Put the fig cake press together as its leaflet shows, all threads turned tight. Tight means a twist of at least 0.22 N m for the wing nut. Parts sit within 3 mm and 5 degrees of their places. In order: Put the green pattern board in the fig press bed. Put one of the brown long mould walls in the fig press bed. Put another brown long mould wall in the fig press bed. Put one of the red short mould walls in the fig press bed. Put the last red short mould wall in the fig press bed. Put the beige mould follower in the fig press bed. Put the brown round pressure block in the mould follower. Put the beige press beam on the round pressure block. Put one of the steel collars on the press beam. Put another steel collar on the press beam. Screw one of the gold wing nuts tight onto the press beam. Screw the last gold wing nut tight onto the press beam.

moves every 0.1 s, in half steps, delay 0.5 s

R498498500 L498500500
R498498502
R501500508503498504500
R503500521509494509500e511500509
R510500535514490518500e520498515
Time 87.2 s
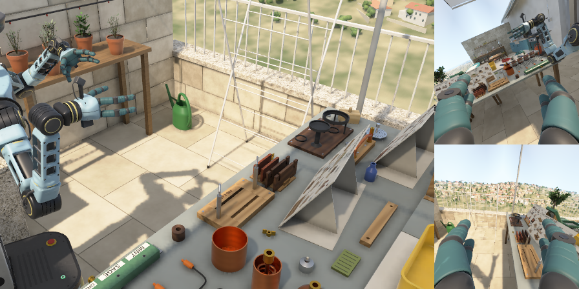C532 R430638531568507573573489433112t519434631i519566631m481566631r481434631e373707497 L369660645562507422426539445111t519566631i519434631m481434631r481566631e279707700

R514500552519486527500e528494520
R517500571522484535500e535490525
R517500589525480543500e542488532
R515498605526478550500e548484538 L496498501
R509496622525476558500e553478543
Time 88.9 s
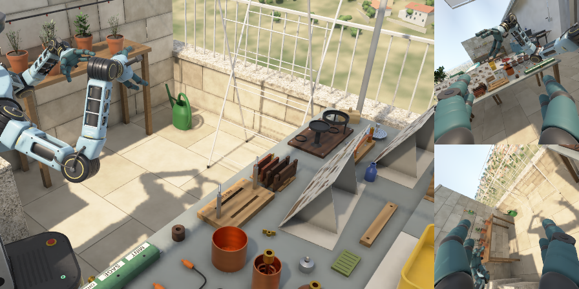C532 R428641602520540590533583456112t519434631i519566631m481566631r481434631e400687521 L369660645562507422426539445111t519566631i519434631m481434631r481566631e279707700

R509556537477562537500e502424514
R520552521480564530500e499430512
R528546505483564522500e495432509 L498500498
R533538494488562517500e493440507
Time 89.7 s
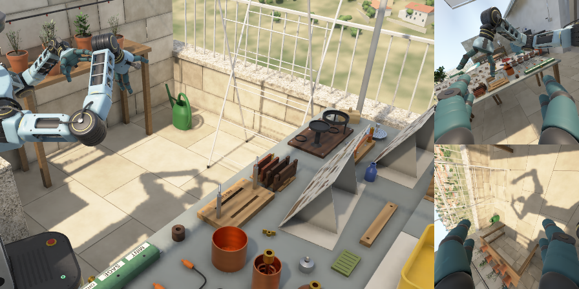C532 R426660626531576557451565441112t519434631i519566631m481566631r481434631e405659530 L369660645562507422426539445111t519566631i519434631m481434631r481566631e279707700

R514506488500520500500e496484501
hold
R500500496
hold
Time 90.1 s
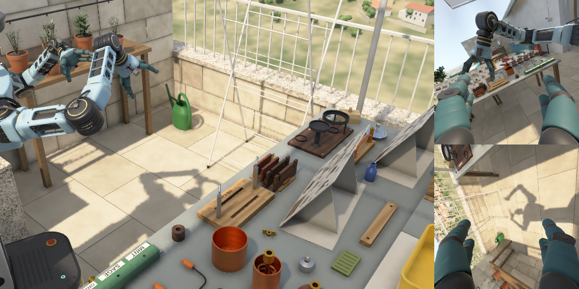C532 R433665623543580541431559458112t519434631i519566631m481566631r481434631e403651530 L369660645562507422426539445111t519566631i519434631m481434631r481566631e279707700

hold
hold
hold
R496498498
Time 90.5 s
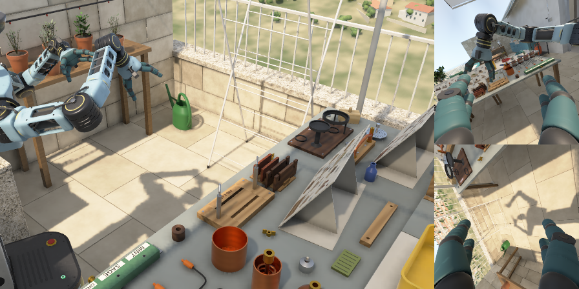C532 R435666622546580538428559463112t519434631i519566631m481566631r481434631e402649529 L369660645562507422426539445111t519566631i519434631m481434631r481566631e279707700

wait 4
L498500498502500502500
L499506494505500509500
L501516488510500517500
L504528486515500528500
L505540491521494541500
L506550503528486552500e514426536
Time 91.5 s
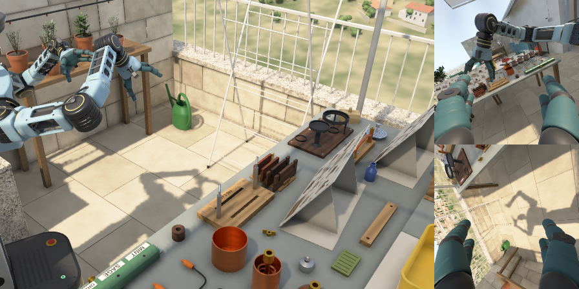C532 R434666621546580538428559463112t519434631i519566631m481566631r481434631e402649529 L369660645562507422426539445111t519566631i519434631m481434631r481566631e279707700

L507558525533474561500e507410539
L505560553534458567500e501400536
L501556587534438567500e488394531
L491546622534420565500e473392525
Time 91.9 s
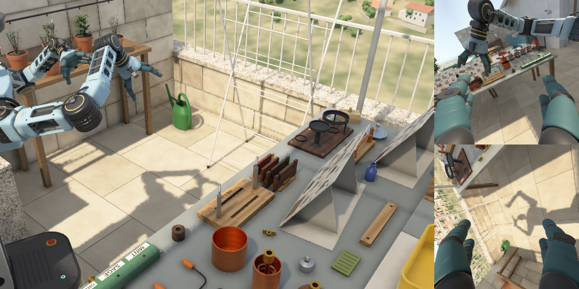C532 R434666621546580538428559463112t519434631i519566631m481566631r481434631e402649529 L370666643560527425420529447111t519566631i519434631m481434631r481566631e281701703

L479530653529404556500e458396515
Re500498502 L464510673524390547500e447406507
Re500498502 L447492683518380534500e438420498
L431478683513376522500e435440492
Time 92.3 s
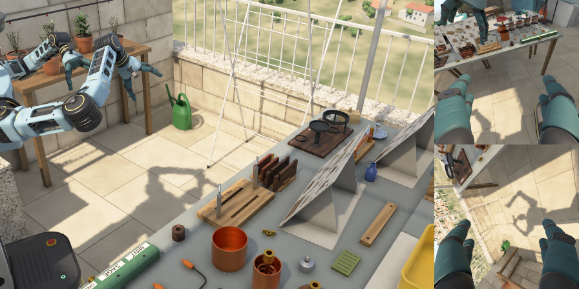C532 R435666621546580538428559463112t519434631i519566631m481566631r481434631e402649529 L371677654559563450429511430111t519566631i519434631m481434631r481566631e281684710

L416468673507378511500e433454486
L408466654504386502500e437470484
L407468629500396496500e446482483
L415474602499410494500e455492486
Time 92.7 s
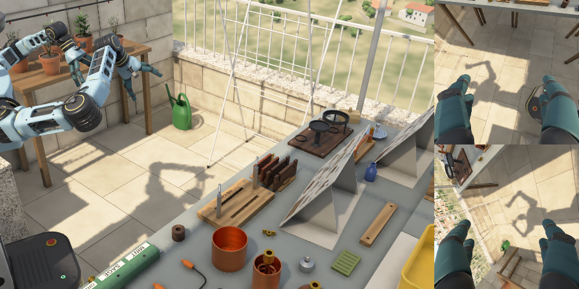C532 R434666621546580538428559463112t519434631i519566631m481566631r481434631e402649529 L366680681556582492475508403111t519566631i519434631m481434631r481566631e272667712

L428480578497428492500
L445486554497448494500
L464492530499468496500
L482496512500484498500
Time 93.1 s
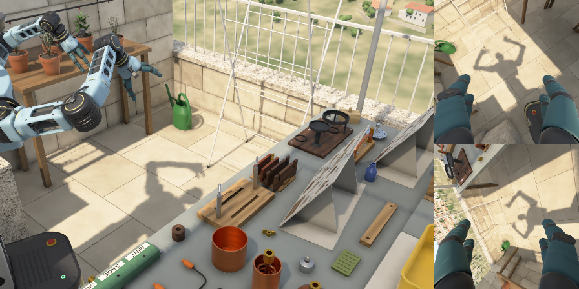C532 R434666622546580538428559463112t519434631i519566631m481566631r481434631e402649529 L351675710544584530543509410111t519566631i519434631m481434631r481566631e259661709

hold
L498498498
hold
hold
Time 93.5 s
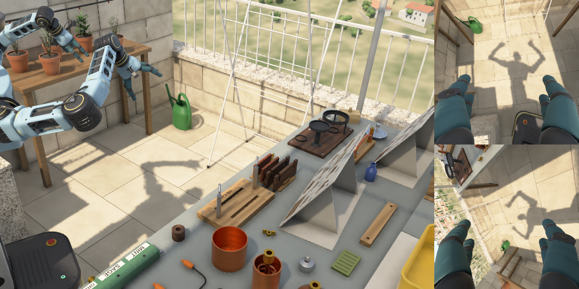C532 R434666622546580538428559463112t519434631i519566631m481566631r481434631e402649529 L340672722535583543572505431111t519566631i519434631m481434631r481566631e254662707

hold
hold
L499498496
hold
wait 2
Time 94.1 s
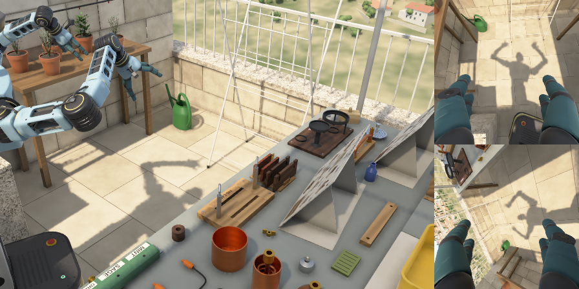C532 R434666622546580538428559463112t519434631i519566631m481566631r481434631e402649529 L339672722534583544574505433111t519566631i519434631m481434631r481566631e254662707

hold
B502500499
B505501496
L500498498 B509501493
B513502490
B518502488
B521503485
B524503482
B528504479
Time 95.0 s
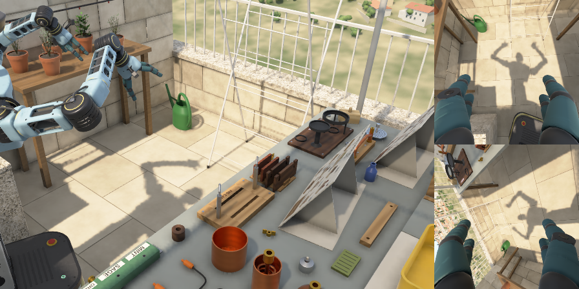C532 R435665621546580538428559463112t519434631i519566631m481566631r481434631e403649529 L341672723535583543573505432111t519566631i519434631m481434631r481566631e257662709

B532504477
B535504475
B538504472
B541505470
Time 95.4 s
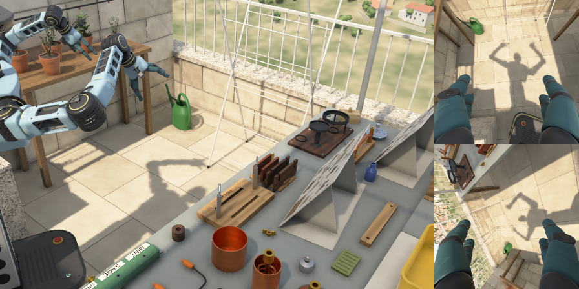C532 R444666620548580536427559466112t519434631i519566631m481566631r481434631e408649530 L354672726536583542571505429111t519566631i519434631m481434631r481566631e270662716

B544505468
B547505466
B549506463
B552506461
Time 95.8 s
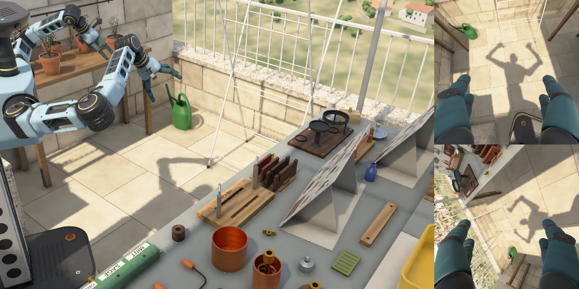C532 R457666618550580532424559472112t519434631i519566631m481566631r481434631e416649530 L375672729539583539565505425111t519566631i519434631m481434631r481566631e292662726

B554506460
B557506459
B558506458
B560506456
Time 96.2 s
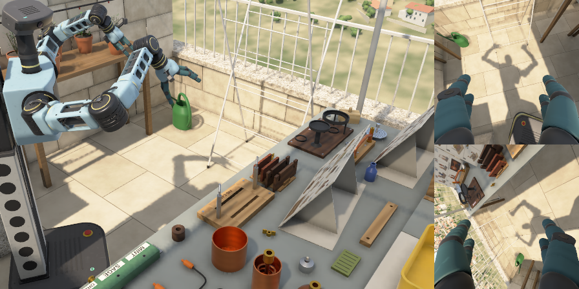C532 R479666612554580526422559480112t519434631i519566631m481566631r481434631e426649529 L410672732543583535556505418111t519566631i519434631m481434631r481566631e323662737

B561506455
B563506454
B564506454
B564507453
